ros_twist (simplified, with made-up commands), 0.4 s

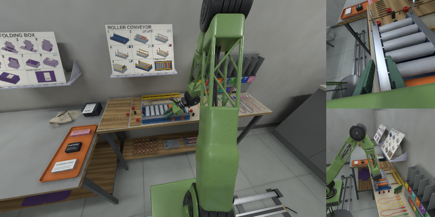R 593 88 43, 0 79 -61, 100 -1 -1, 31. Base. Camera 23 182 627, 74 -11 -66, -15 -99 0

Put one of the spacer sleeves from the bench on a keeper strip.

twist: {linear: {x: -0.001, y: -0.007, z: 0.025}, angular: {x: -0.02, y: -0.02, z: 0.02}}
gripper: {position: 0.027}
cmd_vel: {linear: {x: 0.000, y: 0.000}, angular: {z: 0.000}}
